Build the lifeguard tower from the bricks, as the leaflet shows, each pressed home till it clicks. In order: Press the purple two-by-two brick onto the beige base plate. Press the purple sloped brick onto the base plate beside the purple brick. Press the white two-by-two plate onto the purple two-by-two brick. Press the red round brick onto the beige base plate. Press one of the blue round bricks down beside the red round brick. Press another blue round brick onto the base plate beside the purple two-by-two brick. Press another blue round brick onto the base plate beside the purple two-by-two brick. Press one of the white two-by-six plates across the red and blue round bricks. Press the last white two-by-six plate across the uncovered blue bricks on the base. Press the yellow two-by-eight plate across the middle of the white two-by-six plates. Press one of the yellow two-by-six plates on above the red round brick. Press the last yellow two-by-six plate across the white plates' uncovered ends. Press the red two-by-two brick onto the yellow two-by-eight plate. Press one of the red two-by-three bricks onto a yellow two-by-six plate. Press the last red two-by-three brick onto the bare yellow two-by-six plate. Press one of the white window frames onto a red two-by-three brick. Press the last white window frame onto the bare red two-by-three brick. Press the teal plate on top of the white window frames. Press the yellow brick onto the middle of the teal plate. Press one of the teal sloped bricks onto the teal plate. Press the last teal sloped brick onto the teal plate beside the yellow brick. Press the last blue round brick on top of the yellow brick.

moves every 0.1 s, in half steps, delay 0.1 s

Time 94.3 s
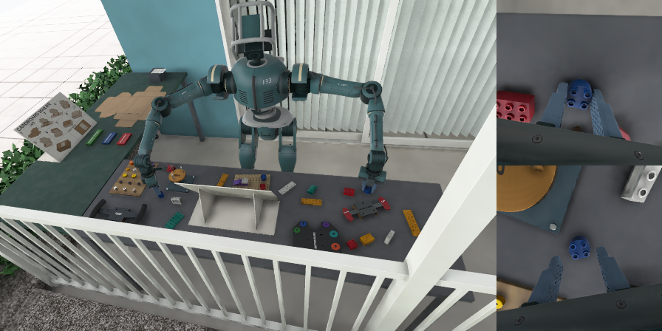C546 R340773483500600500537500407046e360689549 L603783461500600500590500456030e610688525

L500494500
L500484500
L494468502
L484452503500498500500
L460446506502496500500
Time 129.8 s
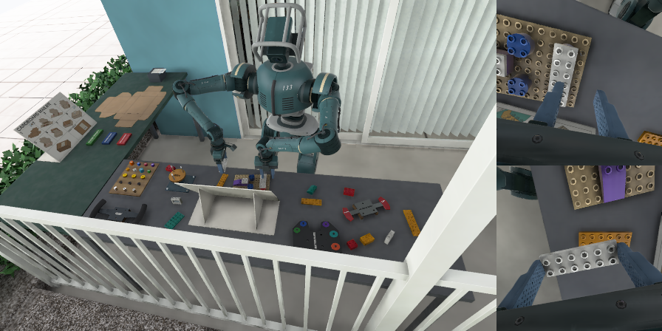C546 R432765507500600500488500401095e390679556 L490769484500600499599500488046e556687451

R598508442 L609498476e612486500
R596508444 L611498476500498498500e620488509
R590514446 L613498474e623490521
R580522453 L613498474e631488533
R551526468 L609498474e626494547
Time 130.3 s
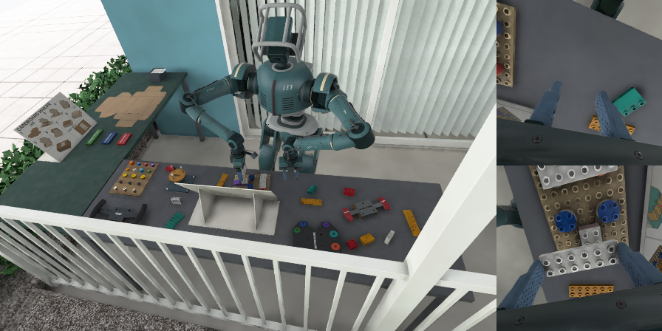C546 R455768493500600500488500401095e401681535 L517768478500600500599500489046e582684452

R527526485 L609498472500498500500e630496563
R508518496 L609498470e631510579
R502506498 L610498464e622514595
L610498462500498498500
L606496458
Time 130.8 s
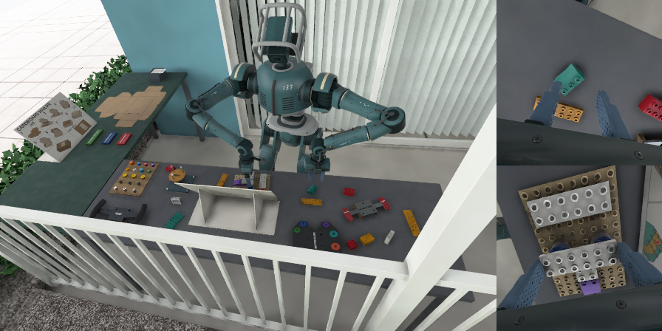C546 R463773489500600500488500401095e407685528 L546767471499600500599501490046e616685471

L606498454
L606498450498498498500
L602498450
L600498446
L596498444e518512549
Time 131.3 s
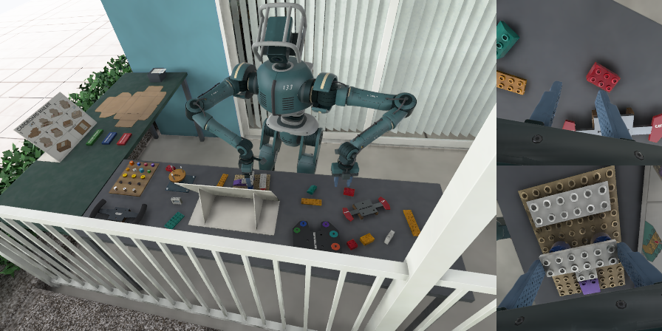C546 R463773489500600500488500401095e407685528 L573767458500600500600500492046e634688496

L596498440500498500500
L595498438
L595498436
L593498436
L593496434498498498500
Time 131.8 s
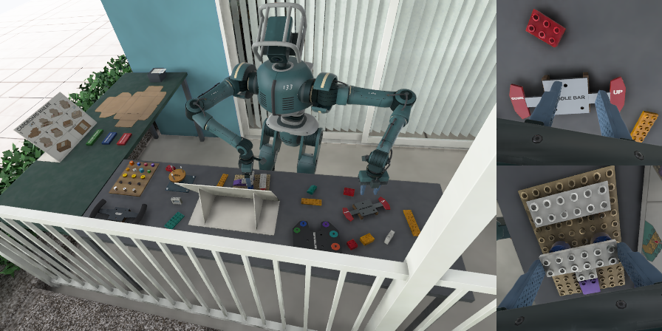C546 R463773489500600500488500401095e407685528 L599766442500600501600501493046e637689504

L593498436
L591498436
L593504436
L589512437
L578530445500498500500
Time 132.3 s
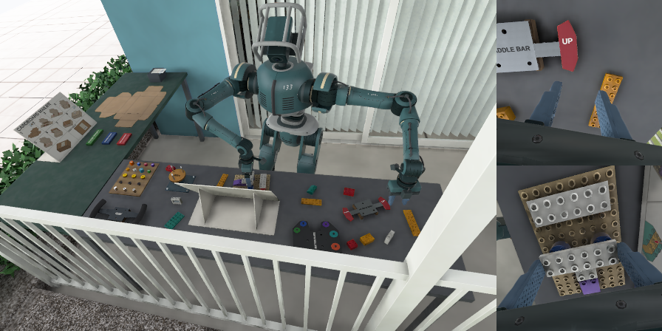C546 R463773489500600500488500401095e407685528 L623766425500600500600500493046e634687496

L560546456
L535546475498498498500
L516536491
L504520498
hold
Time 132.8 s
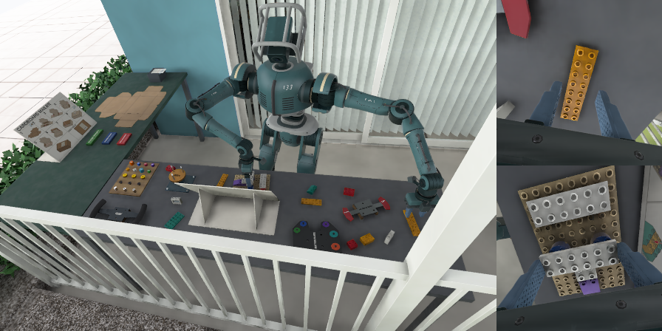C546 R463773489500600500488500401095e407685528 L636775416500600500600500495046e627687483

hold
hold
R500508498
R500516496
R500518498
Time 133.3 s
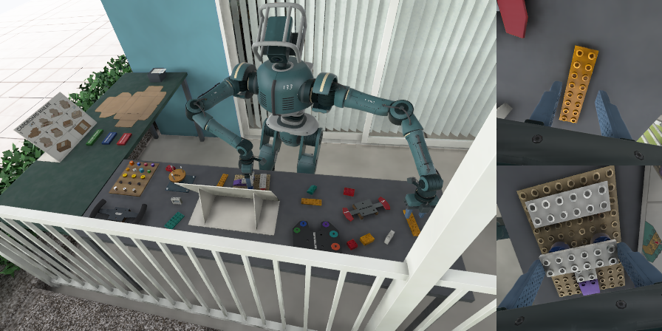C546 R463774489500600500488500401095e407686528 L636776416500600500600500495046e627687483

R500516498
R498512498
R498508500
R500510502
R500514502
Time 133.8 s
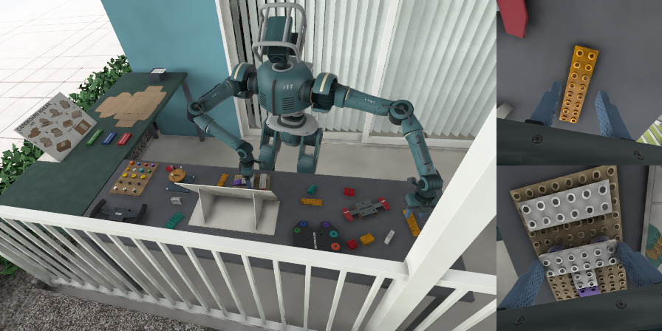C546 R463777488500600500488500401095e408688527 L636776416500600500600500495046e627687483

R500520502
R500528502
R500530504
R500532504
R500536504
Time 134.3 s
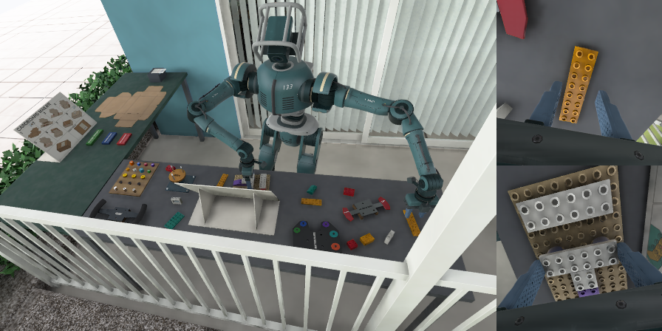C546 R463778488500600499488499401095e408689527 L636776416500600500600500495046e626687483

R500536504
hold
hold
R500518502 L498508498
R500504502 L498516498
R500502500 L498526498
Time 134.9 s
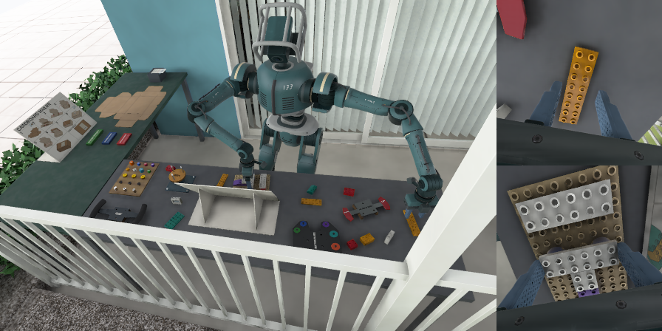C546 R463778488500600500488500401095e408689527 L636777416500600500600500495046e626687482

R500500500500500500510 L498532500500502500500
R500500500500500500509 L498528500
L500520500
L500510500
hold
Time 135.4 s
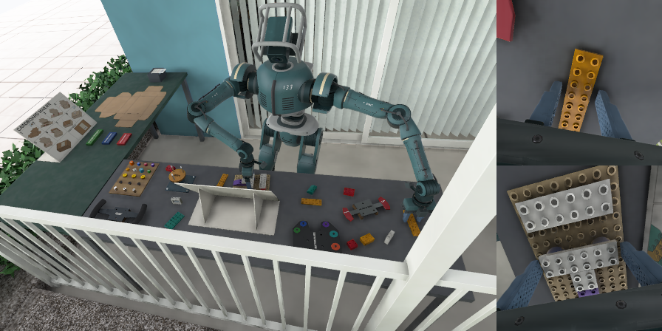C546 R463778488500600500488500401104e408689527 L636784416500600500600500494046e624689479

hold
L500500500500500500460
L500500500500500500460
L500500500500500500460
L500500500500500500467
hold
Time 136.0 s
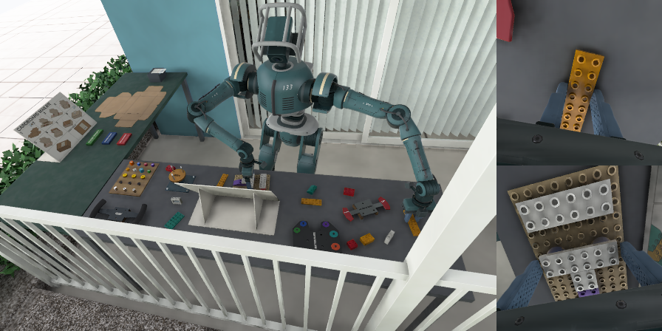C546 R463778488500600500488500401104e408689527 L636784416500600500600500494031e624689479

hold
R500498500
R500488500
R500476502
R494468504500502500500e492472506
R482464505500504500500 L500498500
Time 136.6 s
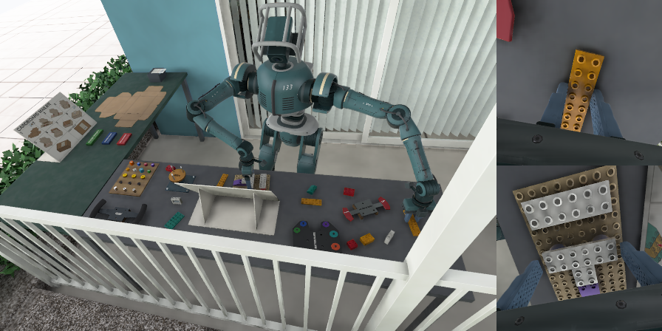C546 R462774489500600500487500401104e407686528 L636784416500600500600500494031e624689479

R453466518500508500500 L500490500
R425472529502510500506 L498478500500502500500
R406482538502510500500 L492456504500508500500
R402490542500510500500 L480440509500516500500
R398492542500512500500 L457432520500522500500
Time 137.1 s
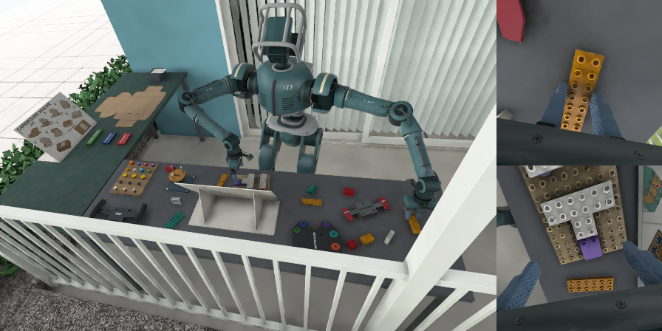C546 R446768495500600500480500402110e398681540 L635777416500600500599500490031e626688482

R396492542500512500500e460488591 L431432529500526500500
R396492542500512500500 L410448536500528500500
R398492540500512500500 L400470542502528500500
R404494538502510502500 L396490546502528500500
R415494533502508502500 L394498546502528502500
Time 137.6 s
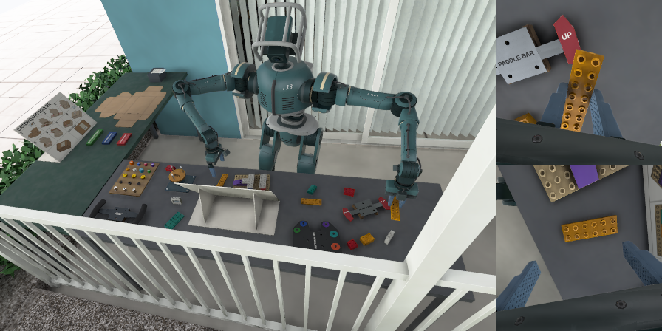C546 R418765506500600500469500405110e387679565 L614764425501600500594499466031e633686494

R439494524500506500500 L394502544500528502500
R461496514500504500500 L392504544500528500500
R484498505 L394504544502528500500
L392504544502528502500
R500500500 L394504544502528502500
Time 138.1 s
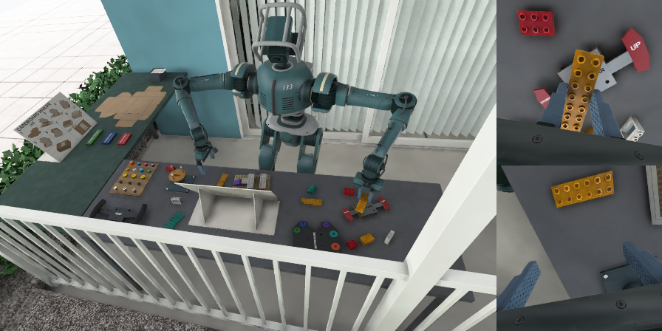C546 R407764511500600500466500406110e385679577 L586765437501600500582499443031e633686493

L394504546500528500500
L394504546500528500500
L394502544500526502500
Re502500500 L394502544502526502500e449496434
L394504546500528500500
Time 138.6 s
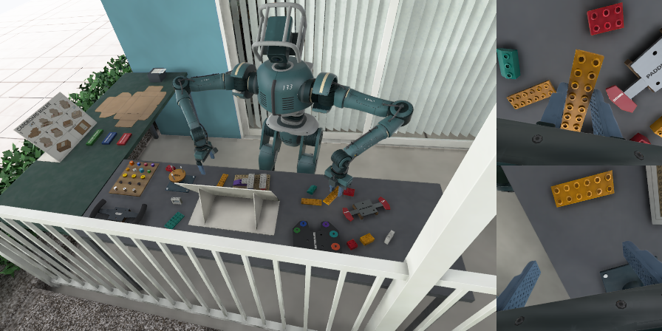C546 R407764511500600500466500406110e385679577 L558765449500600500566500425031e625686481

L394502544500528500500
L394504546502528500500
L392502546502528502500
L392502546500528502500
L396502544500528502500e392500448
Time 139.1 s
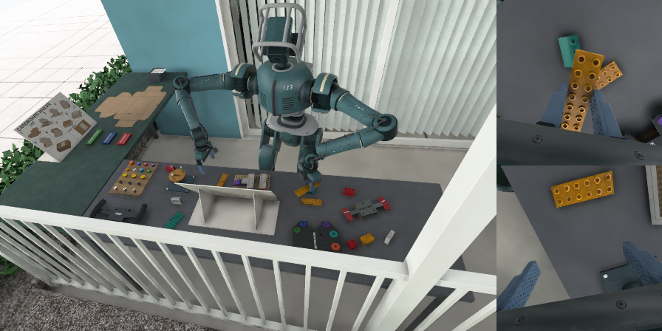C546 R407764511500600500466500406110e385679577 L527766463500600500542500409031e599687459

L396504544500528500500
L394502544500528500500
L396502546500528500500
L394502546500528502500
L394504546502528502500e380510497
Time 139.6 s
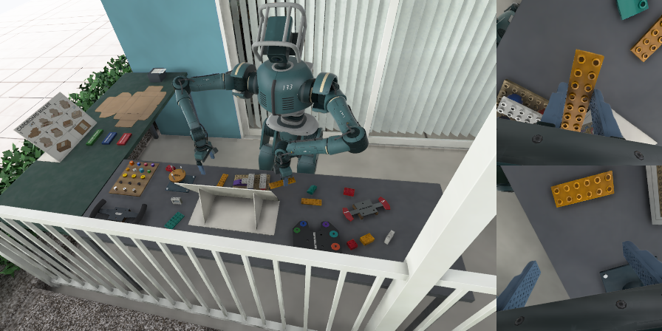C546 R407764511500600500466500406110e385679576 L502767474501600499519499402031e573688451

L396502544502526502500
L398502544500526500500
L404510540500526500500
L414518537500524502500
L443524524500518502500
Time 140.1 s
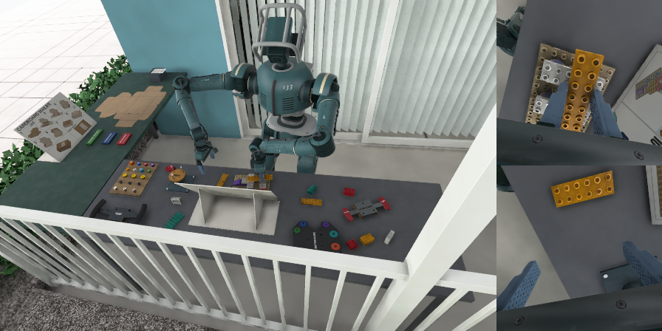C546 R407764511500600500466500406110e385679577 L475769485501600500495500400031e543692453

L472524511500510502500
L492516502500504502500
L498508500
hold
hold
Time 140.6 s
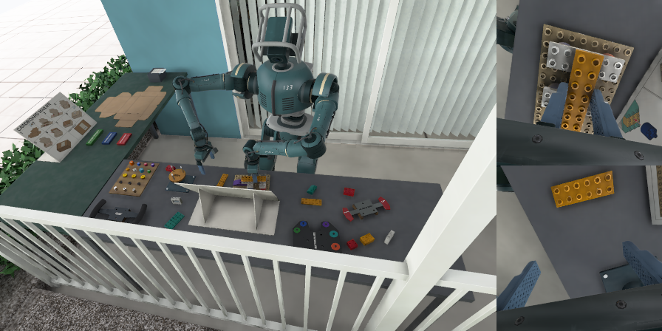C546 R407764511500600500466500406110e385679577 L469773488500600500488500401031e535696456

L500502500498502500500
L498506502
L498508502
L500508500
L500508500
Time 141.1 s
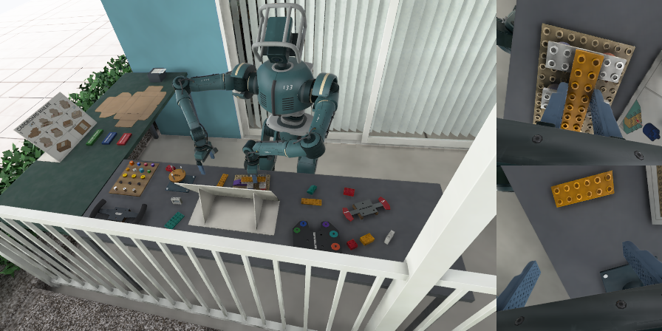C546 R407764511500600500466500406110e385679577 L469774488500600499487499401031e534696457

L500508500
L500510502
L502516502e498504502
L502524502e494506504
L502530502
L504536502
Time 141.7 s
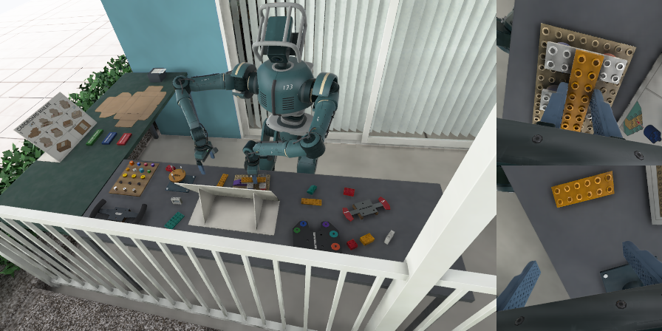C546 R407764511500600500466500406110e385679577 L469775488500600499487499401031e534696457

L504540502
L504540502
L504540502
hold
L506530502
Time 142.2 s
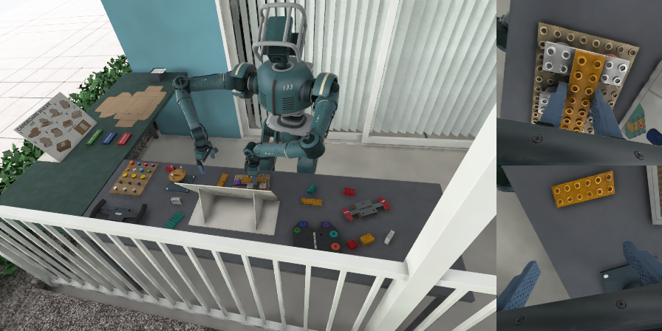C546 R407764511500600500466500406110e385679577 L469777488499600499487499401031e534697457

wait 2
L504516502
L502502502
L502498500
L502496500
hold
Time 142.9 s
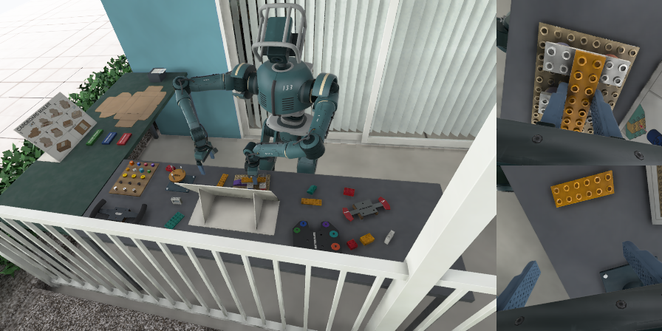C546 R407764511500600500466500406110e385679577 L469777488499600499487499401031e534697457

L498500502
L498504502
L500508502
L502512500
L502514500
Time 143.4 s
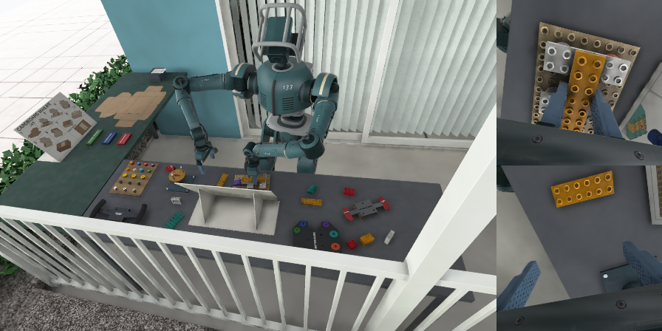C546 R407764511500600500466500406110e385679577 L469777488500600499487499401031e534698457

L502518500
L504522500
L504526500
L504528500
L504528500
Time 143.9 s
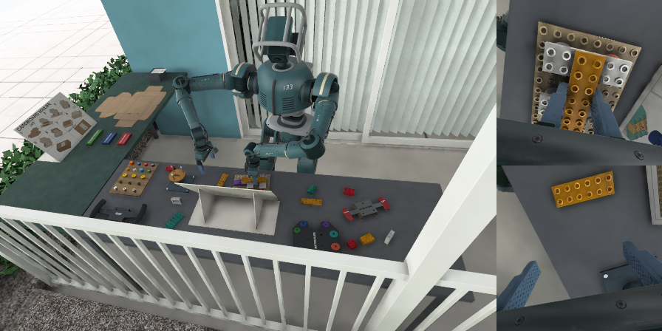C546 R407764511500600500466500406110e385679577 L469778488498600499487499401031e534698457

L504530500
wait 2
L502516500
L502504500
L502500500
L502500500500500498510
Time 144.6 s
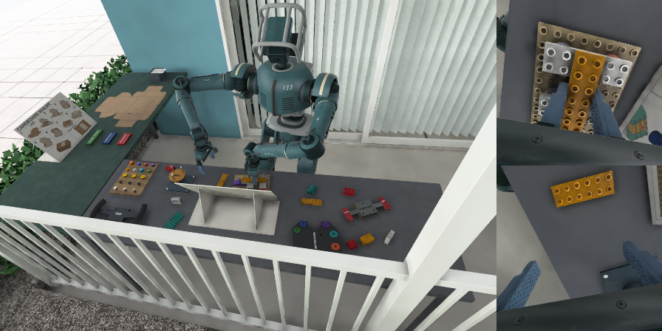C546 R407764511500600500466500406110e385679577 L469778488499600499487499401031e534698457

L500500500500500498507
L500500500
hold
L500498500
L500488500
L500478500
